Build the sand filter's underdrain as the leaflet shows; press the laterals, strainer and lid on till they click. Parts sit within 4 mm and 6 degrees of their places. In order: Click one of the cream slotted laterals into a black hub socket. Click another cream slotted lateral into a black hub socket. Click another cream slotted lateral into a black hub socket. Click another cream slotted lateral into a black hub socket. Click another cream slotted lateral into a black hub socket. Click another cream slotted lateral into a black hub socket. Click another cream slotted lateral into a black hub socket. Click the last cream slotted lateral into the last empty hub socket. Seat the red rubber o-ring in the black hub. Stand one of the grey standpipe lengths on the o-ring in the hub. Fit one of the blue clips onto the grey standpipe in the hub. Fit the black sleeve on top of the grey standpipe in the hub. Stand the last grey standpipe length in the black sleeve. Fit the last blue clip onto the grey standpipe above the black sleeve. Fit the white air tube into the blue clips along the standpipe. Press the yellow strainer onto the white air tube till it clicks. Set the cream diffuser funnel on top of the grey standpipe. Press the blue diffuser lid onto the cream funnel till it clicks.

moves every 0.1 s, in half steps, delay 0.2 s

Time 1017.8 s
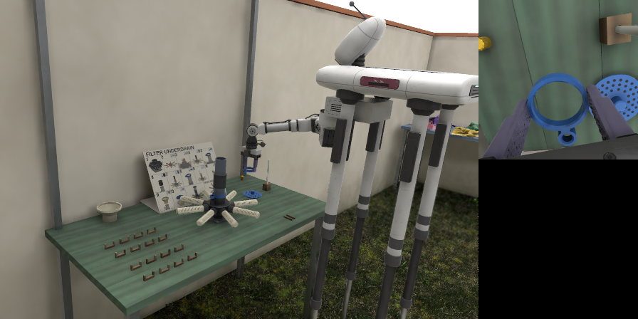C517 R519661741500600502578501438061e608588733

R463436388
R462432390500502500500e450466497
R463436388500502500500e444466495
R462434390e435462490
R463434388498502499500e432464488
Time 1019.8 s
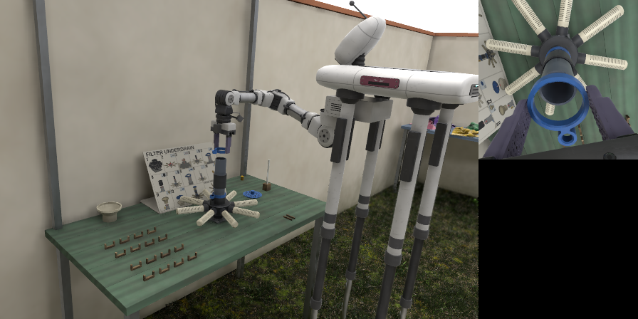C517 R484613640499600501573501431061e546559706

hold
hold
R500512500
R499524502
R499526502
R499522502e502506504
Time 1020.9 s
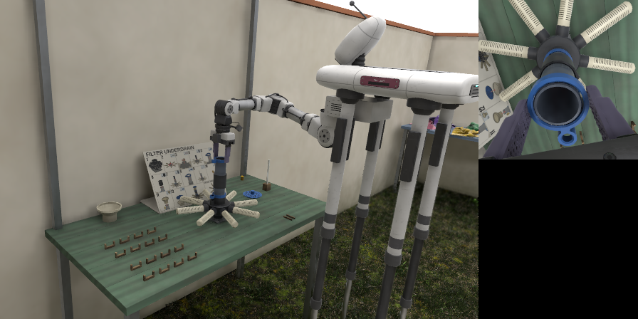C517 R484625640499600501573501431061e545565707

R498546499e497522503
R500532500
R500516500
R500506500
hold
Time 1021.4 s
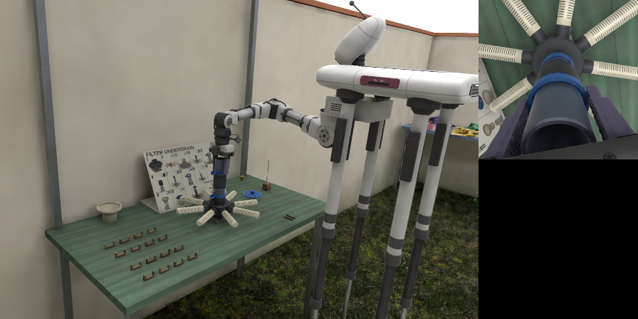C517 R484636640499600499573501431061e544570708

hold
R500498500500500500515
hold
hold
hold
R500498500
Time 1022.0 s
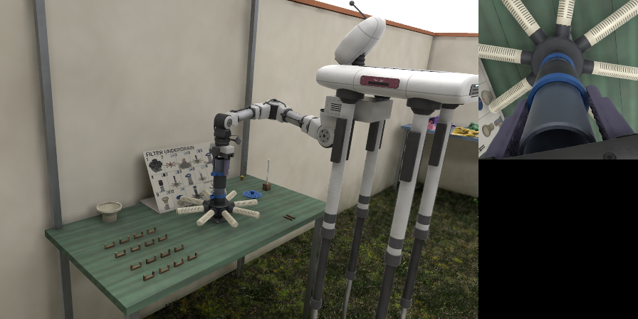C517 R484636640499600500573501431065e544570708

R500494500
R500480500
R500462500
R500434500
R500414503e508452494
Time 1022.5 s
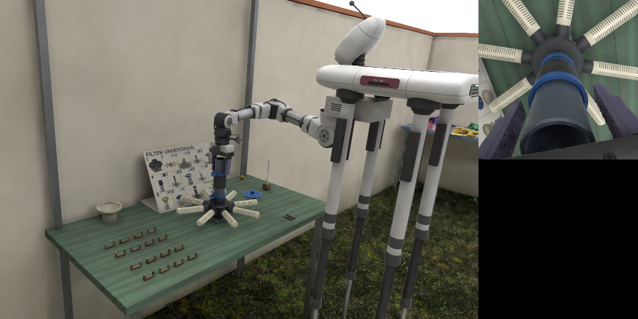C517 R484633640499600500573501431076e544569708

R503418505e511454496
R510436513501500498460
R523468535501500498460
R535496558500500500460
R550516584e575508557
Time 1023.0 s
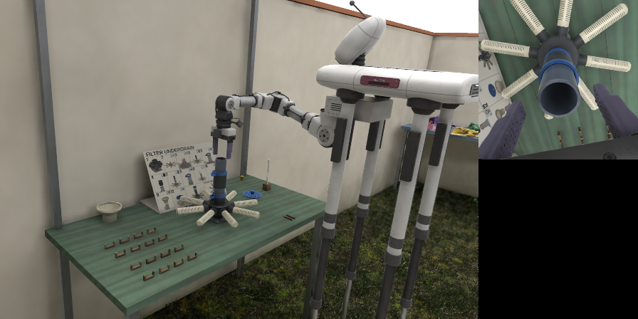C517 R485614642499600500573501431076e549560709

R560526600500500500470e592514564
R565530606e604520563
R566530608e609522554
R566530608501500498500e612524547
R566528608e614522538
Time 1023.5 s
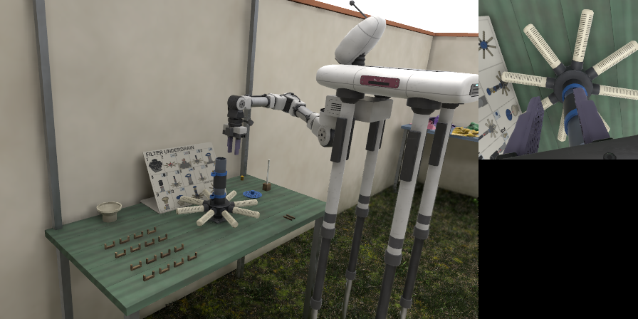C517 R500619666498600500573501431035e574565725

R566528608e612524528
R566530608e615524521
R568530609e613524511
R568528609e607526503
R565528609e599524497
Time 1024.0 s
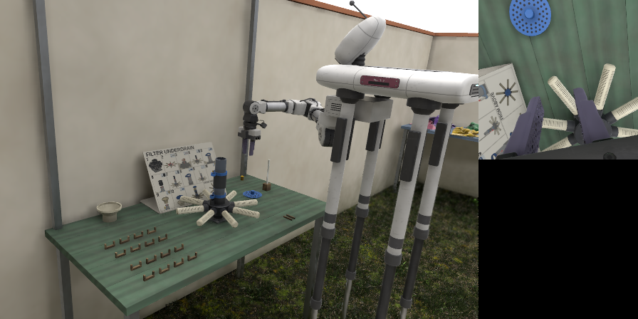C517 R518627696499600500573501431035e605571732

R565530609e591518490
R566530608e587520486
R565528606e575522485
R560526597e560518485
R550522584e548510486
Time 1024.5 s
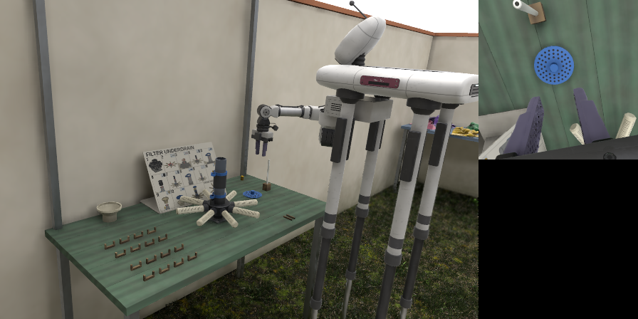C517 R537635725500600500573500431035e629578730

R538516560
R525510539
R510504519
hold
hold
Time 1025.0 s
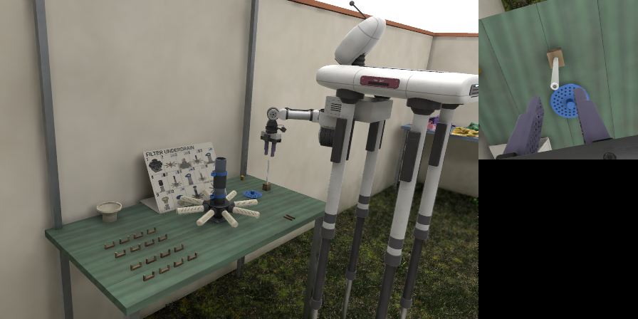C517 R548640742500600500573500431035e637580727

hold
R500514500
R499528502
R499542502
R500546500
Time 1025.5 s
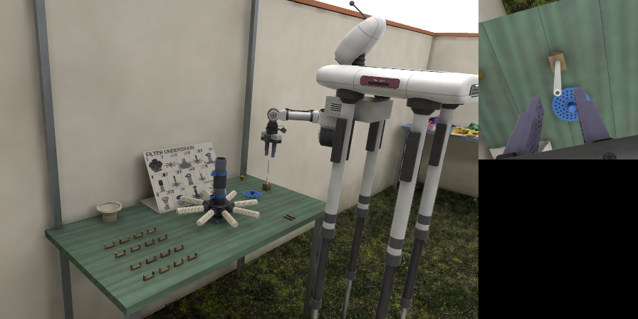C517 R548642742500600501573500431035e637582727

R500540500e500514500
R500530500500500500472
R500518500
R500510500
hold
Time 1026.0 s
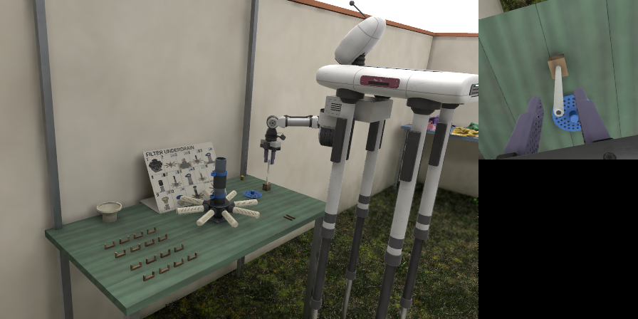C517 R548652742500600500573500431035e637586727

hold
hold
hold
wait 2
R500480500
R500460500
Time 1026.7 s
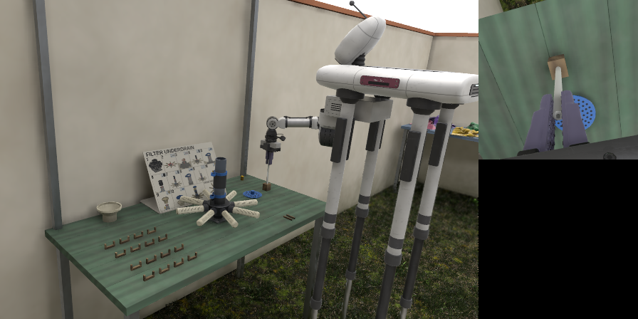C517 R548652742500600501573500431009e637586727

R501444498
R500434500
R497426495e498456499
R487422487
R470424467
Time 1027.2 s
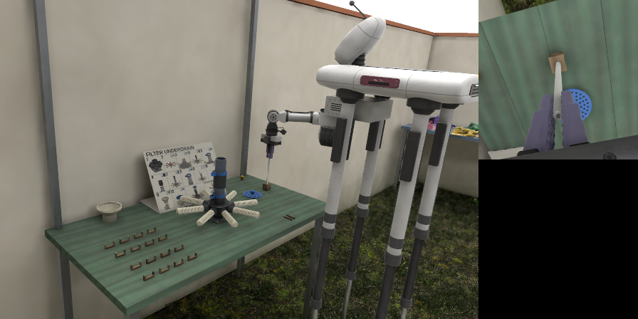C517 R547637742500600501573500431009e637579727

R453430447
R434444426e437462513
R422456412e422460513
R418460405
R416462407500500500500
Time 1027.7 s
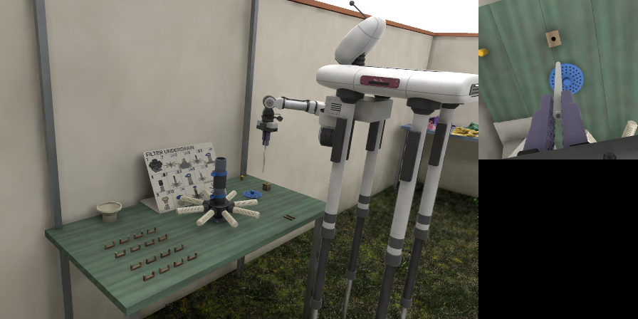C517 R536621729500600501573501431009e623568730

R416462407e398468501
R416462407e394464492
R416462407e395464485
R418462405
R418462405
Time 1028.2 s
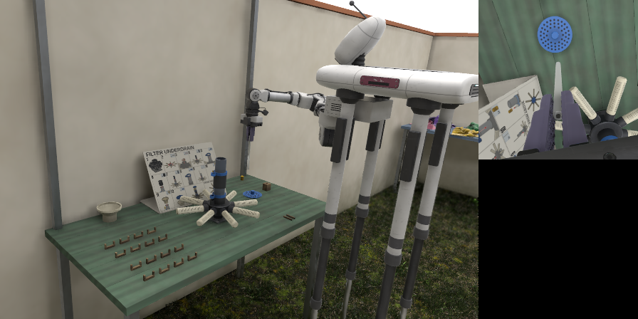C517 R511609701500600501573501431009e596559729

R418462408e393472463
R418462408500498500500e395472454
R416462407e397474445
R416462407e399476437
R419462404e404480431
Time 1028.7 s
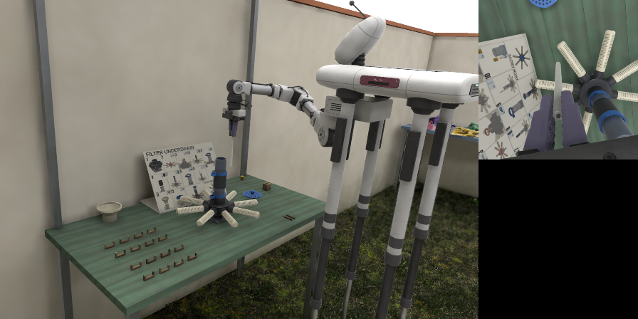C517 R490600678500600501573500432009e567552718

R426468399e409484424
R435476394e418486421
R450484388e429490423
R471492388e443494431
R506496406e469494459
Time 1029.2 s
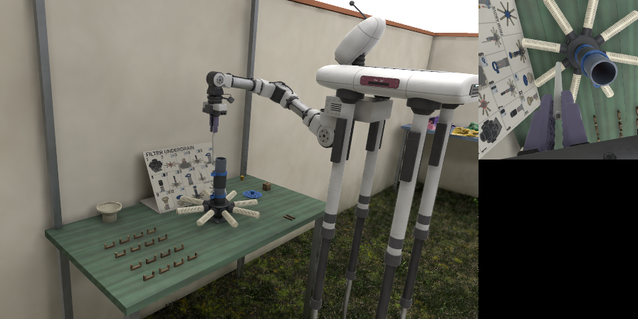C517 R469591648500600501573500432009e543548697

R534498432
R542500462e504506508
R537500484e503520518
R521502497e501518514
hold
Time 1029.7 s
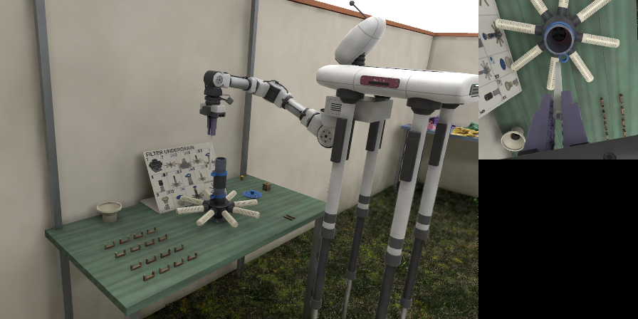C517 R476591632499600501573501432009e539549693

hold
hold
R500510500
R500520500
R500522500
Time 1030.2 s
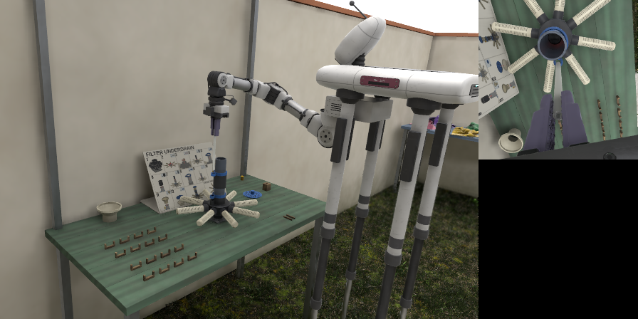C517 R477592632499600501573501432009e539550694

R500522500
R500532500
R500548500
R500560500e498524512
R500564500e498526512
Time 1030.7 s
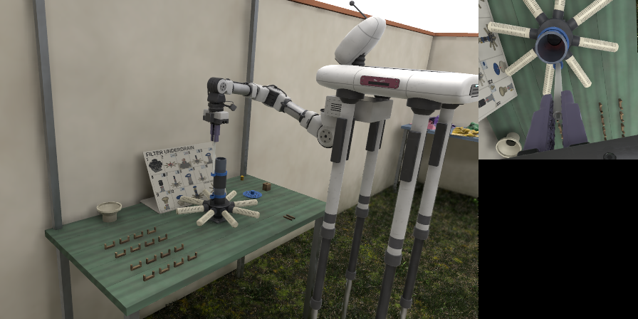C517 R476600632499600501573501432009e539555696

R500564500e497528510
R500564500e496526507
R500556500
R500544500
R500536500
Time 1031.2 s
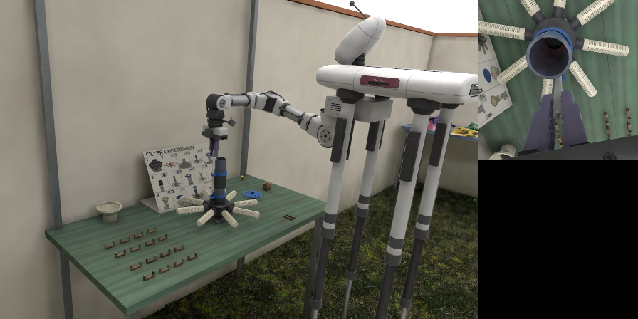C517 R476618632500600501573501432009e537561698

R500534500
R500534500
R500534500
R498532499e499510502
R500530500
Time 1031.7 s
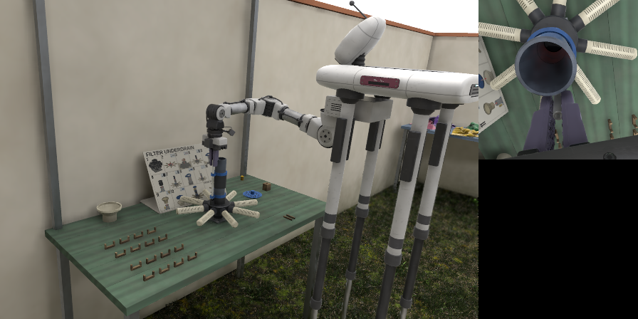C517 R476628632499600501573501432009e537567699

R500524500
R500516500
hold
hold
R500500500500500500513
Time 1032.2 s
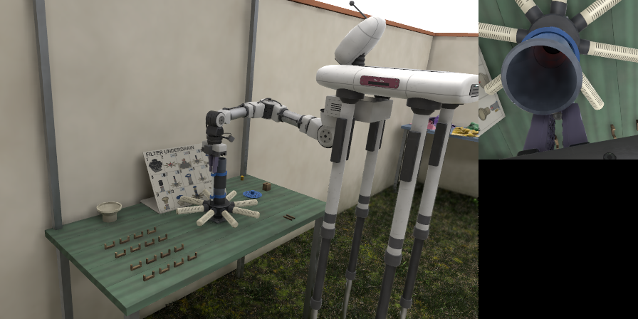C517 R476632632499600501573501432009e536569699

hold
R500498500
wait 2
R500496500
R500480500
R500460500
R500430500e508466499
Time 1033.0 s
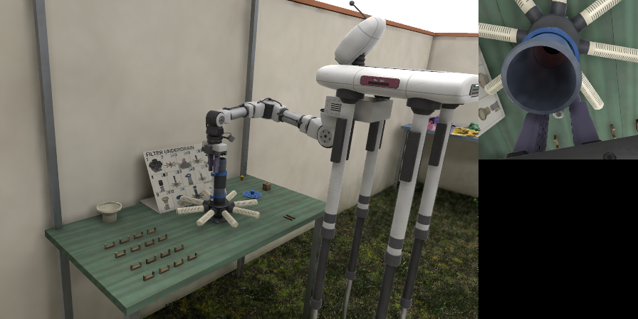C517 R476631632500600501573501432022e536568699

R502408504e511452496
R504398517e517452501
R507408532e527458512
R514442558e540472531
R519482581500500500518
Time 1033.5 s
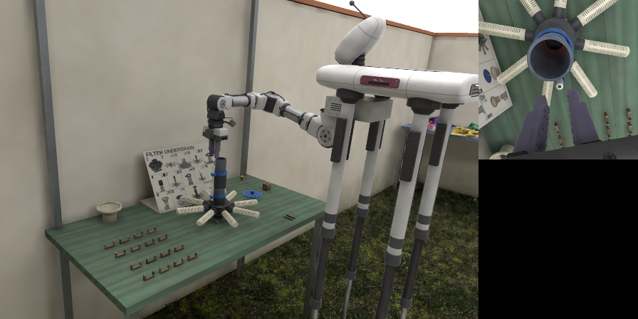C517 R477610634499600501573501432022e540557700

R525520599
R526546610e564530567
R526560613e570532563
R527562611e568536556
R527564611e571536552
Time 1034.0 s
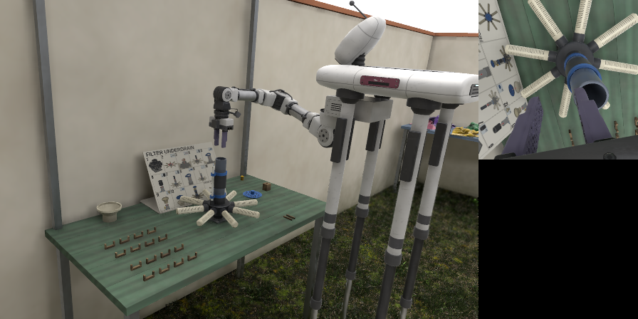C517 R483611658499600500573501432040e556561715

R527562611e569536545
R527562611e569536539
R527562611e564536533
R526564613e561534527
R526562613e559536523
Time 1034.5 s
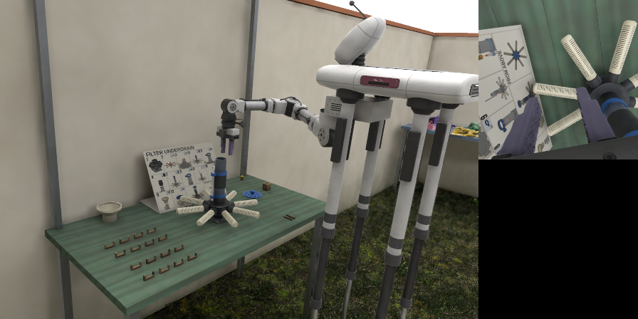C517 R490628688500600500573501432040e574571727

R526562610e553532518
R527562611e548530514
R526562613e545532512
R526562613e535534508
R526562610e529532506
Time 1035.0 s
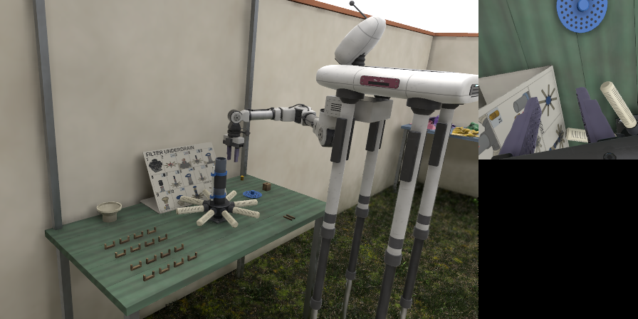C517 R498645719500600501573500432040e588581731

R527562611
R526560613
R527562611e506534499
R526562610e494530498
R524560609e485532496
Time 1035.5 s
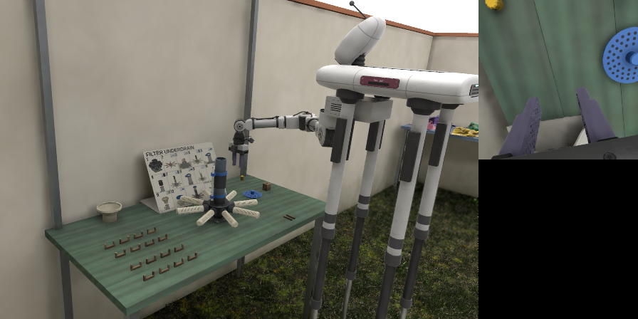C517 R505662749501600500573500432040e593590732

R523556600e480534493
R519548586e472530493
R513536563e472522493
R508522540
R500508518
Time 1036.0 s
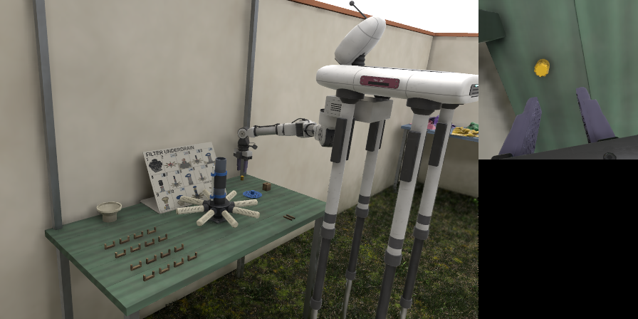C517 R512677775501600500573499432040e587598730

hold
R500500500
R500500500
R500502500
R500512500
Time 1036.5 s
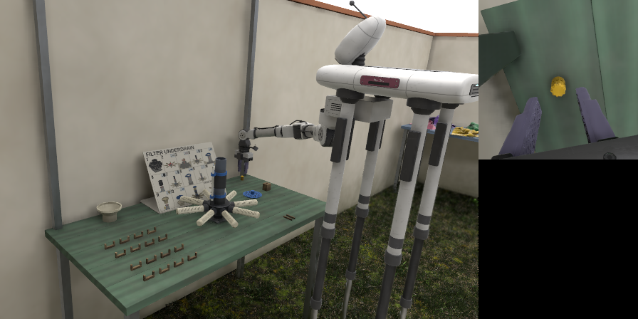C517 R513679778501600501573500432040e586599730

R500524500
R498538499
R500544497
R500538500
R500526500500500500469
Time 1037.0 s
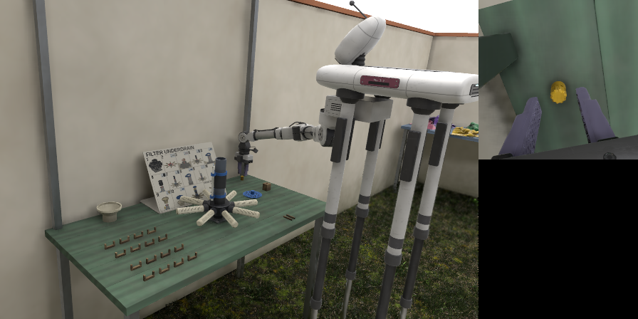C517 R513686778501600501573500432040e585603729

R500514500
R500506500
R500502500
hold
hold
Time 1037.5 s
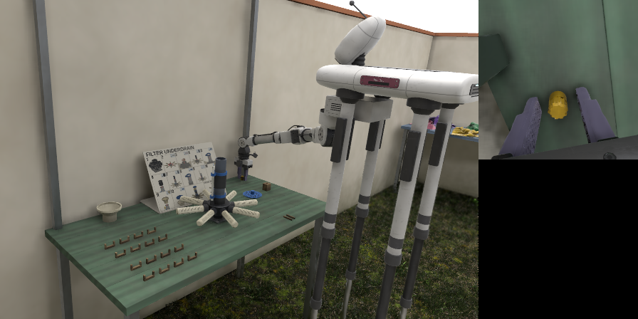C517 R513690778501600501573500432040e583606728

hold
hold
hold
hold
R500480500
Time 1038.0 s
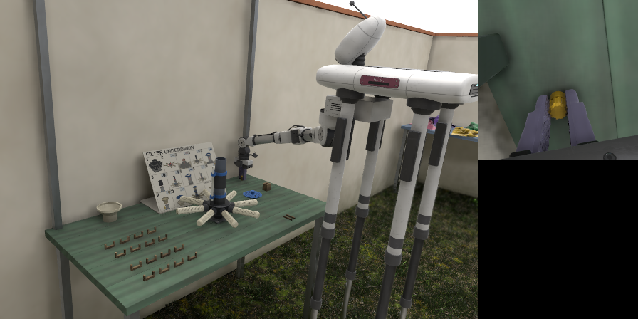C517 R513690778501600501573500432018e584606728

R498458496e514474509
R495430481e527456515
R492414460e537450515
R484414429e535448514
R475424401e532454508
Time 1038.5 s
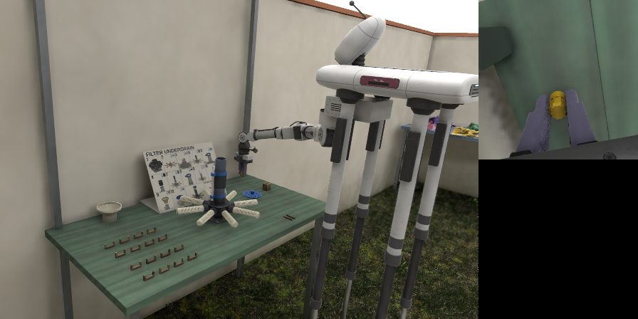C517 R512674772501600501573500432018e589598731

R473434386e522464505
R472438383e507464504
R472442380e499464502
R471442379e487468500
R471440379
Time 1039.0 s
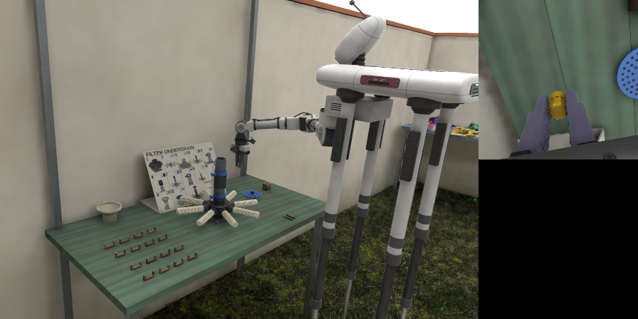C517 R505659745500600501573501432018e593587732

R471440379e468468494
R469440381e462466492
R469440381e456470490
R471440382e453470487
R472442383e443466481
